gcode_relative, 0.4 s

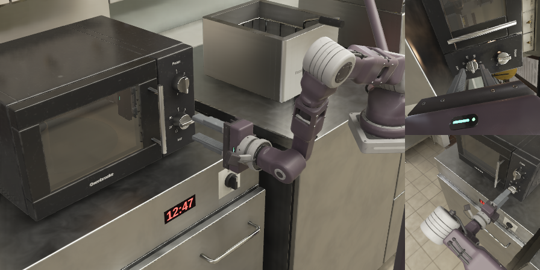R 553 22 47, 71 -70 0, -2 -2 100, 39. Camera 532 1218 688, 1 -88 -48, -100 0 -2

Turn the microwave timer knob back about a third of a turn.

G91 G1 X-40.6 Y39.6 Z-0.5
